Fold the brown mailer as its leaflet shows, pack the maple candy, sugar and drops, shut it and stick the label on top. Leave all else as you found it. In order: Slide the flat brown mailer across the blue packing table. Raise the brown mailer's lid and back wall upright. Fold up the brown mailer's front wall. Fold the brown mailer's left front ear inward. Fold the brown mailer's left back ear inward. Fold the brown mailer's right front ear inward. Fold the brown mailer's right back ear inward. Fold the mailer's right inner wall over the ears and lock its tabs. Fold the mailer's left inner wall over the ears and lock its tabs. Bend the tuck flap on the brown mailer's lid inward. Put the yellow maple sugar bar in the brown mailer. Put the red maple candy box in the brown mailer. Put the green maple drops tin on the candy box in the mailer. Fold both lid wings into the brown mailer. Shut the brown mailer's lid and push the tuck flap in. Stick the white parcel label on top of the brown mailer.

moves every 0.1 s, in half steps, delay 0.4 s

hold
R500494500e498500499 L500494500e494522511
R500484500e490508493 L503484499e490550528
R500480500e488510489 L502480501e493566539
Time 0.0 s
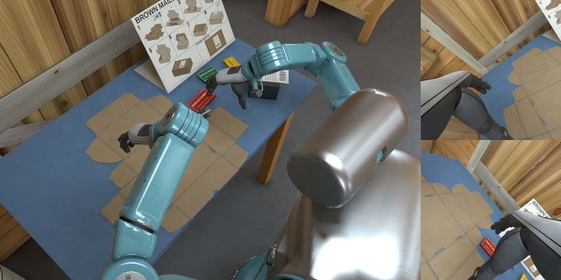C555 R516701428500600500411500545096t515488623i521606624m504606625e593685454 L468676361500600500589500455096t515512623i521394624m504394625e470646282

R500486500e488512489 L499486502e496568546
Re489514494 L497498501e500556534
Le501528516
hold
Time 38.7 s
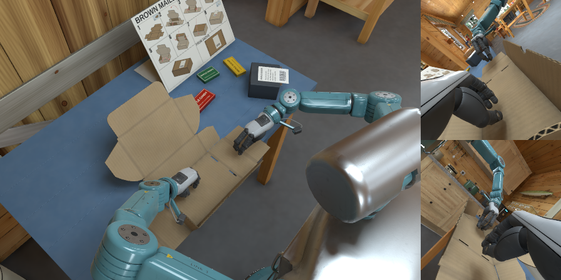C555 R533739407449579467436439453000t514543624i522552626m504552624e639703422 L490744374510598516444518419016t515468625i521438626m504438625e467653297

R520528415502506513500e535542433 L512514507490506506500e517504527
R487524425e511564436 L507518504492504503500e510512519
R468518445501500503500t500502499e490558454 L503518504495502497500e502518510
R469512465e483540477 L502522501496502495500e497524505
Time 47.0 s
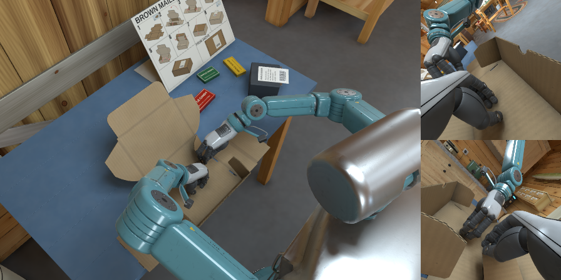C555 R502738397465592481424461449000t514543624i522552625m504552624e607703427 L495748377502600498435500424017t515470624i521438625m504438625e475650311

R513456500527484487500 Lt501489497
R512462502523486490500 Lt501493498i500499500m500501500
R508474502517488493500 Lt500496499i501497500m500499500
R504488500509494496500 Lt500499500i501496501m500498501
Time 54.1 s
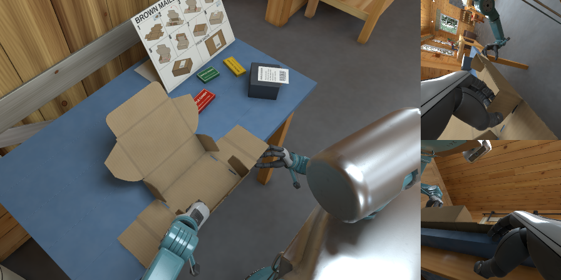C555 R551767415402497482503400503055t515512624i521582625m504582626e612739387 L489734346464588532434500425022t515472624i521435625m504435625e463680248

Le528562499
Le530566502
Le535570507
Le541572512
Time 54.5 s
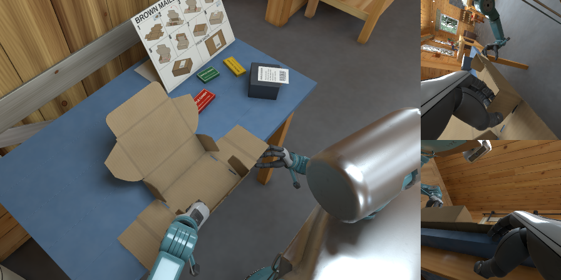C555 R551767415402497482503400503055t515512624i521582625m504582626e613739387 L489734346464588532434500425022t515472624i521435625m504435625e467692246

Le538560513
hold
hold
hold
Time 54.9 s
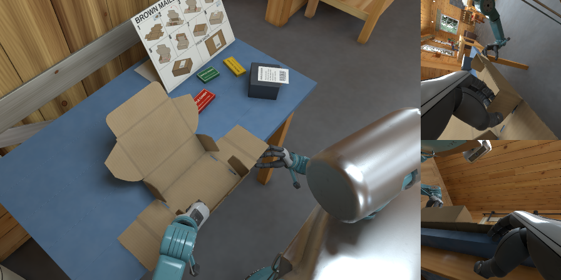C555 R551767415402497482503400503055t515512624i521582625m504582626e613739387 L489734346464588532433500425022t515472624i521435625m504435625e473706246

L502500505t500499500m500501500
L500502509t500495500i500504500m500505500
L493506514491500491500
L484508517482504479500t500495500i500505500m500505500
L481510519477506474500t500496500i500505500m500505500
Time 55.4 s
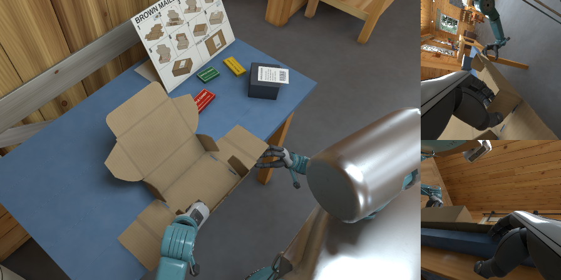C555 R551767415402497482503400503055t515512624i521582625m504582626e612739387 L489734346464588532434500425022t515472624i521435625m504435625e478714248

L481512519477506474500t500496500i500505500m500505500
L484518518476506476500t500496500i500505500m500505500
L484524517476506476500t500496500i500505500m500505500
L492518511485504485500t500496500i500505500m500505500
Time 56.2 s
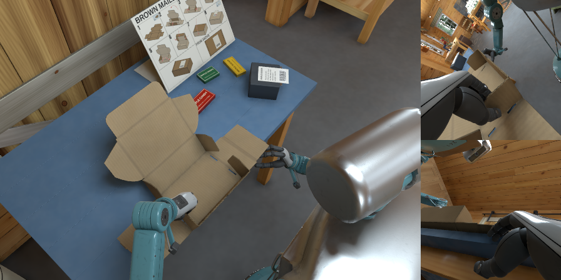C555 R551767415402497482503400503055t515512624i521582625m504582626e612739387 L484739351489599511430500429003t515463624i521444626m504446626e474712264

L497500501498500499500t504471485i499518490m500510494
L497502501496500495500t503471486i497519491m501511494
L495508506489500487500
L490514511482500479500t504471486
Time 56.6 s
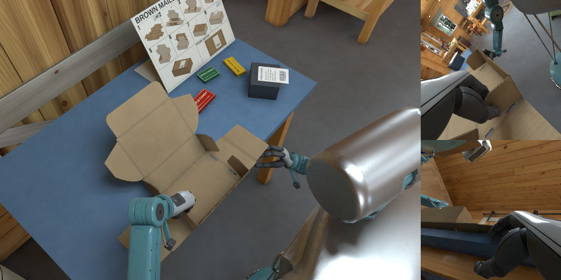C555 R551767415402497482503400503055t515512624i521582625m504582626e612739387 L484740352491599509429500430000t515460624i521447625m504448626e474712265

L486516513479500475500
L487518511479500475500
L491518509482500479500
L495516506484500483500
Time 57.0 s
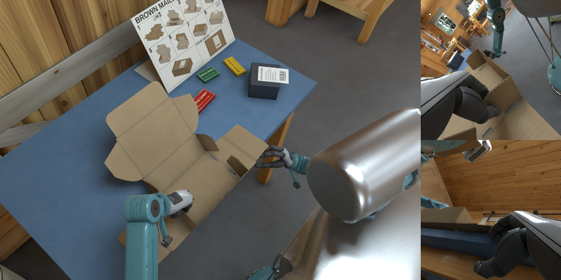C555 R551767415402497482503400503055t515512624i521582625m504582626e612739387 L483741352498600504429501429000t515460624i520448625m504448625e473712268

L496510503489500490500
hold
hold
R503480504502494505500
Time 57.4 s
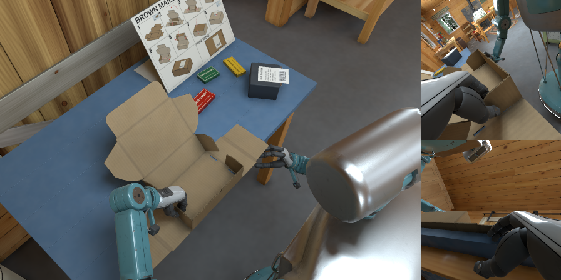C555 R551767415402497482503400503055t515512624i521582625m504582626e612739387 L482744354515598489429503429000t515460624i521448625m505448625e473711277

R505458507503490508500
R503444506503488504500
R500436500503490495500
R496430495504490488500
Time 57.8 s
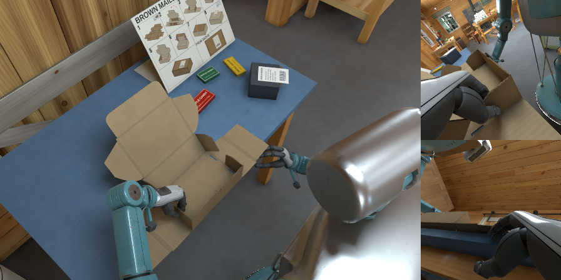C555 R551767415402496481503400503055t515512624i521582625m504582626e612739387 L482744354518597486429503429000t515460624i521448625m505448625e473711280

R490430493506492480500e558502463
R483432493510494473500m500501499e553496472
R471434496511494470500
R459436501511490470500
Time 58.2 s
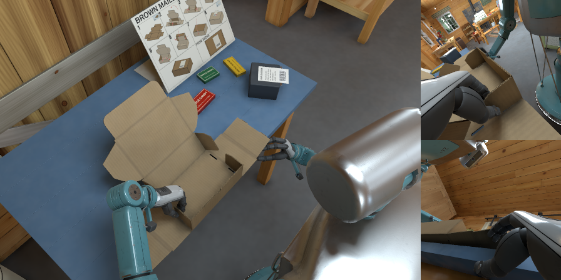C555 R551754415404497473502400501055t515512624i521582625m504581626e620740382 L482744354518597486429503429000t515460624i521448625m505448625e473711280

R444440502510484473500
R435444504510480476500
R428452503511478479500
R425458501511476479500m500502501
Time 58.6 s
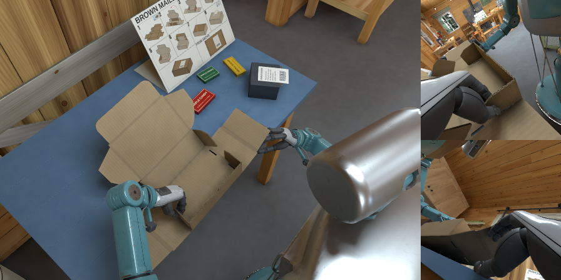C555 R547741414407518468483402494055t515512624i521582625m504581625e631739377 L482744354518597487429503429000t515461624i521449625m505448625e473711280

R423464496511474479500
R425470492512474481500 L500508500
R438480490515476488500
R450488487517476493500i500502501m500499500
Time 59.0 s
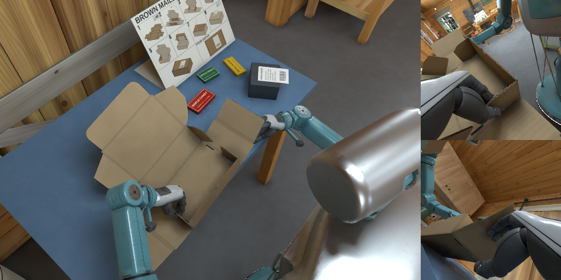C555 R534731414417537457468407483055t515511624i521581625m504581625e630736390 L481744354518597487429503429000t515461624i521449625m505448624e473711280

R465494489518476500500i500503501
R473498490519478508500
R478502491521482511500i500503500
R477504488525486509500i500503500
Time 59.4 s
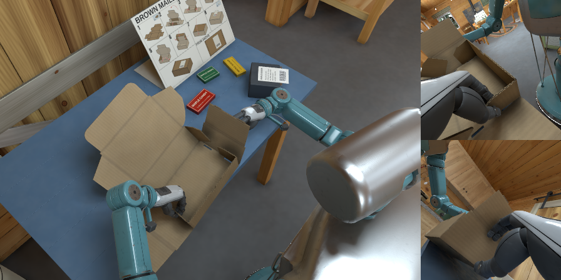C555 R520726412431550447462414467055t515512624i521580625m504583625e616730404 L481744354518597487429503429000t515461624i521449625m505449624e473711280

R475504482527494505500
R475504478530502502500i500503500e503496506
R481508476530506498500 Lt504469485i499516492m500509496
R483510477530508495500i501507500
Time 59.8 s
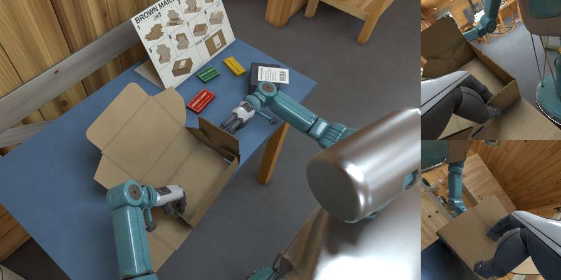C555 R515726409437555445473418450055t515512624i521581626m504582625e606726409 L482744354518597487429503429000t515461624i521449625m505449624e473711280

R484510478529510493500i502509501
R486510479530510491500i502511500
R488510480528510490500i502513501m500503501 Li499513494
R490510481524508492500i502515501m501505501 Li499512494m500513494
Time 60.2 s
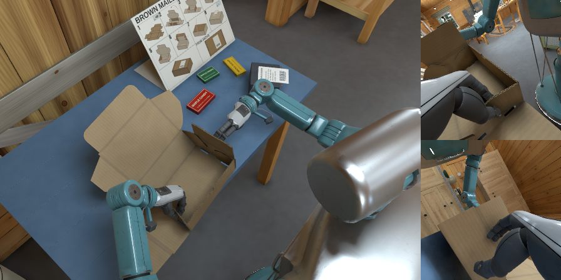C555 R511727407436564458473430434052t515512624i520576625m504581625e605724410 L482744354518597486429503430000t514461624i520451624m505448625e473711280

R493508483514504496500i502516501
R496506486i502517500m501505500 Li496512493m501513494
R495506488501500498500m501506500 Li495509495m503512494
Ri502518499
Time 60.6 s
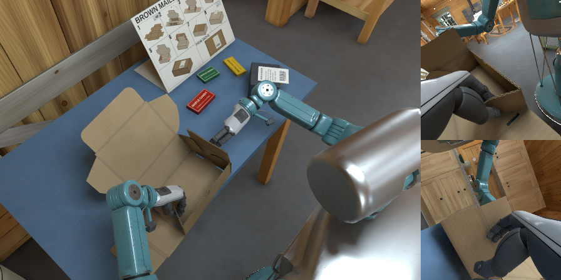C555 R509728405437574478464446424050t515512624i521576625m504579625e608723412 L481744354518597486429503430000t513462624i522453624m504446626e473710279

Ri502519499 Lt507467485i497511494
Ri502519499m500505501
R497506489i502520499
R502508501495496497500i502520499 L499514506
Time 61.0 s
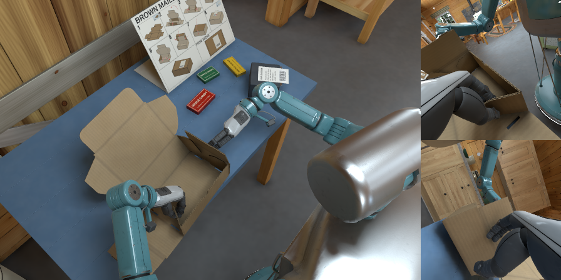C555 R509728405437576482462450422052t515512624i521577625m504581625e609723412 L482744354518597486429503430000t512463624i523455623m503447626e473710279

R505510512489494499500i502520499 L499516506
R505508521487492500500
R504502522487492500500m500499500 L500518504
R498494517484492501500i501510499m500497499 L501520503
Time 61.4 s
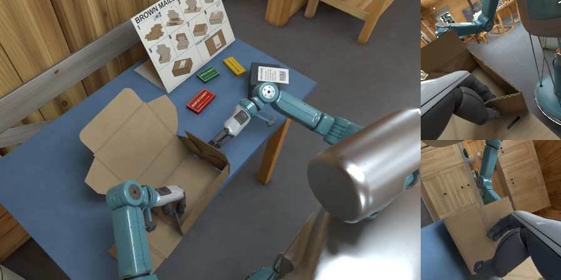C555 R509728405437575482462450422055t515512624i521580625m504583625e609723412 L482743354518597486429503430000t512463624i522455623m503447626e473710279

R493490510483494502500i500505499
R490488506483492502500i500501500m500497500 L500516500
R491490509482492500500i499496500
R491488509482492500500i499494501m500499500
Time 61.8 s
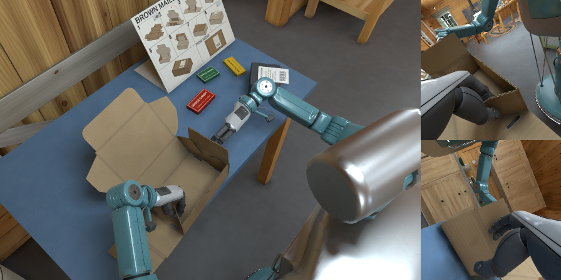C555 R511730409439574471466443425062t515512624i522592625m504585626e607723413 L481744354518597486429503430000t511462624i522454623m503446626e473711280

R489490508482492500500i499493501
R489490508483492502500i499493501
R489490508483494502500i499494500
R488492505484494501500i500495500
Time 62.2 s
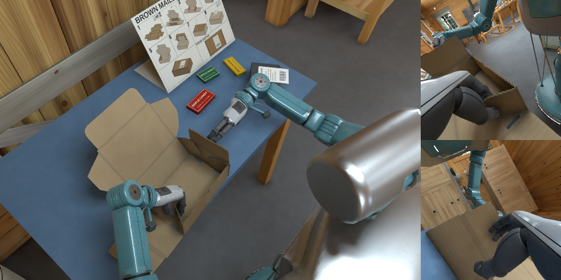C555 R509727410440568459471433431060t515511624i522592625m504582625e602721413 L481744354518597486429503430000t511462624i522454623m503446626e473711280

R485494499484492501500
R480498494485492499500i500498500
R478498491485494499500 Lt508469485i497513492
R479498489487494500500
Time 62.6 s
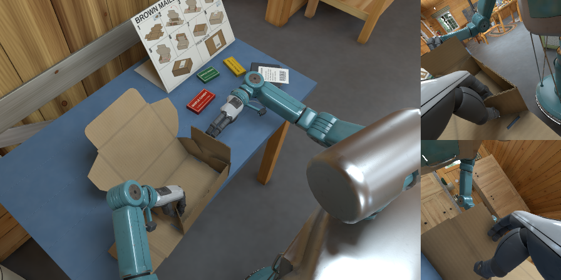C555 R507724411442562447476425439056t515511624i521583626m504582625e595719414 L481744354518597486429503430000t511462624i522454623m503446626e473711280

R481500488488494501500
R488500493493498501500i500501499
R494502499497500501500
Ri500503500
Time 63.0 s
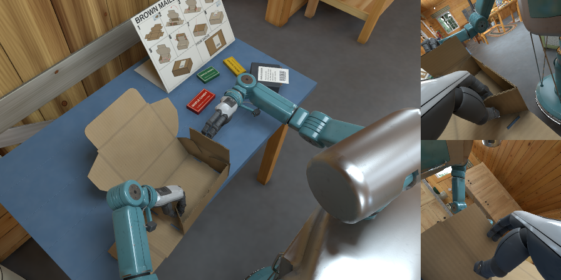C555 R504723409445555437479418447054t515512624i521580626m504582625e588717413 L481744354518597486429503430000t511462624i522453623m503446626e473711280

hold
hold
hold
Ri500502500
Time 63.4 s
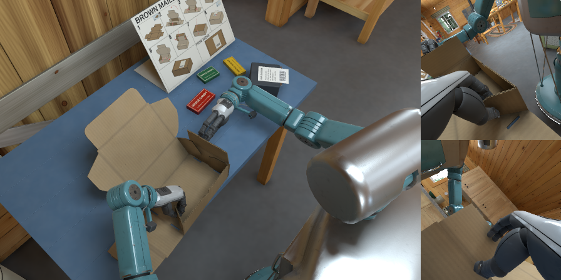C555 R502722408446552434480416450054t515512624i521580625m504582625e585717412 L481744354518597486429503430000t512462624i522453623m503446626e473711280

R497502501
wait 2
R491508495508500502500 Lt507470486m502514493
R484514492514502503500
R483518489520502506500
R484518487521502507500i499500501
R483516484522504505500
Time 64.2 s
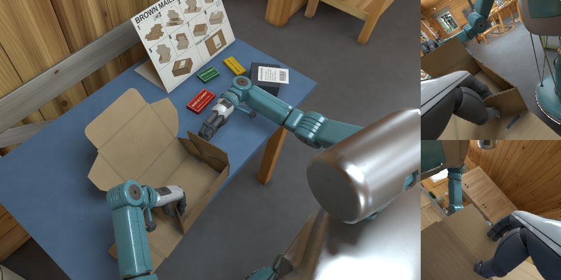C555 R502723408446552434480416450055t515512624i521582625m504582625e585717412 L481744354518597486429503430000t512462624i522453623m503446626e473711280

R483512484521506502500i500498500
R486508488521506500500i500497500
R489504490520506497500i500497500
R493504492521508495500i500497500e520500508
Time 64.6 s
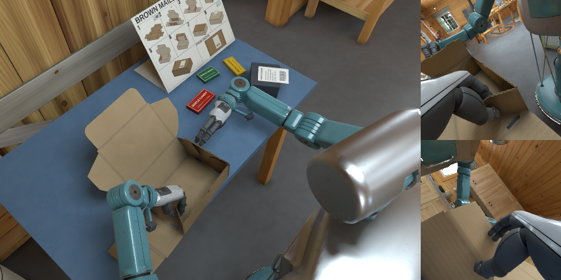C555 R499725406443558442483422440056t515512624i521585625m504582625e584717411 L482744354518597486429503430000t512462624i522453623m505446626e473711280

R493506492522508496500i500497500
R492508489527510496500
R492510489531512493500
R495506493521508495500
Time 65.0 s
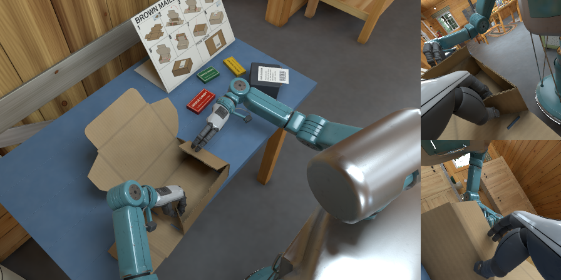C555 R496727403441565453481432429055t515512624i521583626m504582625e587719411 L482744354518597486429503429000t512462624i522453623m505446626e473711280

hold
hold
L493508496t506477491i498511495m500511495
L485502490t502492498i499504499m500504499
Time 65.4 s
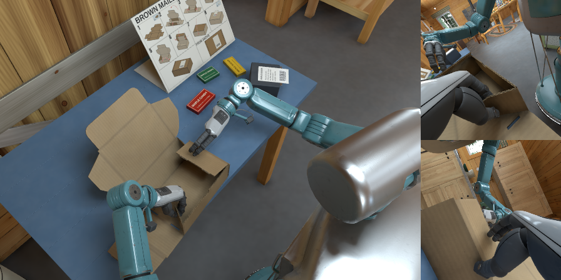C555 R495728402440575471474447419054t515512624i521581626m504582625e591719412 L482744354518597486429503429000t512462624i522453623m505446626e473711280

Ri500499500 L478496486t500501500i501500500m500499500
L474488484t500501500i502500499
L471468491t500501500i501500499m500497500
L468452501502498501500t500501499i500499499m500496500
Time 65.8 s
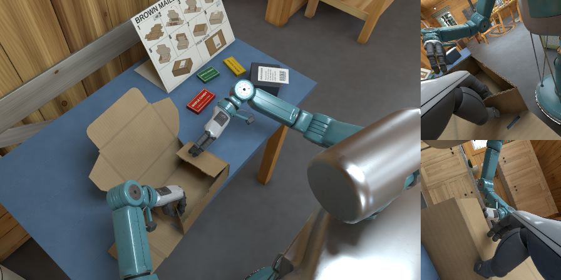C555 R495728401440576474472450418054t515512624i521581626m504582625e592719413 L481744354518597486429503429000t512462624i521453623m505446626e473710280

R500502500500500500500 L454444514502494505500t501504500i500495500m500493500
L441442526504488509500t503508500i501488501m500491500
L432446534507484513500t503507500i499487501m500493499
Ri501499499 L430456538507482513500t502503500i499491501
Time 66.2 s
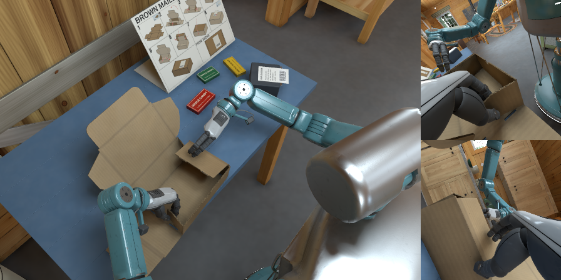C555 R495729402440576474472450418055t515512624i521582626m504582625e592719413 L476741351518597486429503429003t511465624i522450624m505445626e472708278

L440478532507484513500t501500500m500499500
L454502523506486510500
Ri501498500 L477526513
L494538503
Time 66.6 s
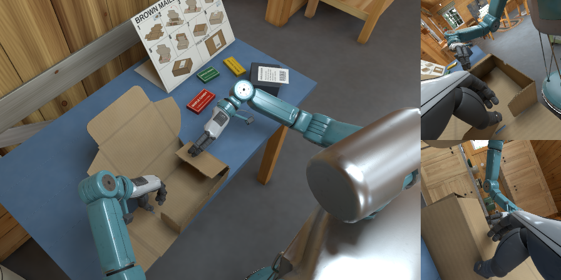C555 R495729402440576474472450418055t515512624i520582626m504582625e592719413 L464729356513599490435501424019t514471624i522439624m505436626e468701283

Ri501498501 L501530498
hold
hold
hold
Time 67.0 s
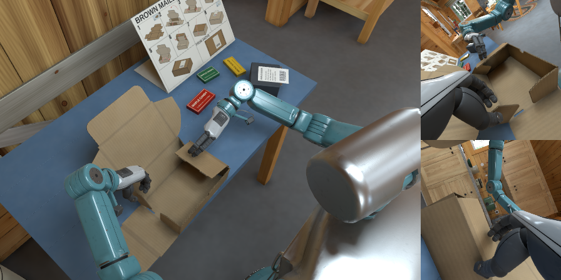C555 R495729402440576474472450418055t515512624i521582625m504582625e592719412 L454728361508600495442500418021t515471624i521436625m505435626e468697287

L492502507500506500500t500495500i500503501m500506500
L486504513502510501500
L490502511502508501500t500495500i500504500m500506499
L495502504t500495500i500506500m500506500
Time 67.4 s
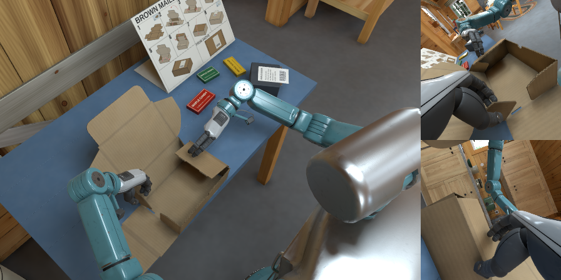C555 R495729402440576474472450418055t515512624i521582626m504582625e592719412 L455732361507600495442500418021t515471624i521436625m505435626e468699286

Lt500496500i500506500m500506500
L500500500t500496500i500506500
Lt500495500i500507500m500505500
Lt500495500
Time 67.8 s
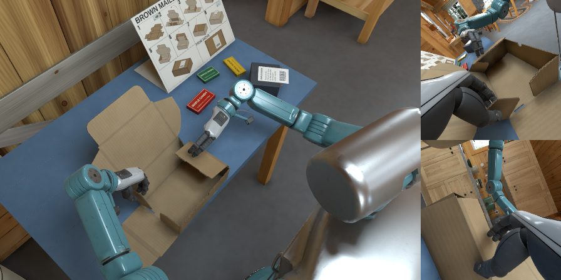C555 R495729402440576474472450418055t515512624i521582626m504582625e592719412 L453733363507600495438501421012t515467624i521439626m505441626e468697290

Ri500499500 Lt501490496i499507496m500504497
Lt503479491i498513493m500508495
Lt504470485i498517490m500511493
Lt504472486
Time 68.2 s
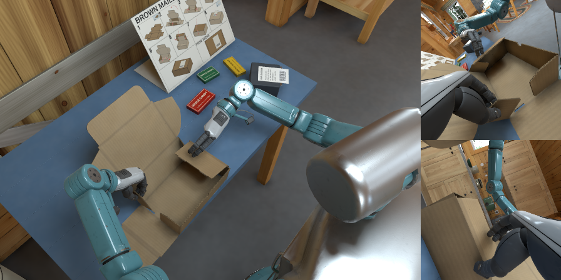C555 R495729402440576474472450418055t515512624i521582626m504582625e592719412 L453733363507600495438501421002t515463625i521445626m505446626e468697290

Lt504472486i499518491m501512494
L500500500501500503500
L508500493507498513500
L518502487516496522500
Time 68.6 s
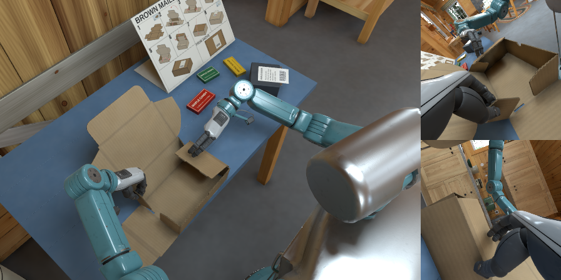C555 R495729402440576474472450418055t515512624i521582626m504582625e592719412 L453733363507600495438501421000t515460624i520448625m504447625e468697290

L525504482522494527500
R498502499 L526506480522494527500
R497504496505500498500 L529508479522492527500
R497504494510502498500i501498499 L531510480521492529500
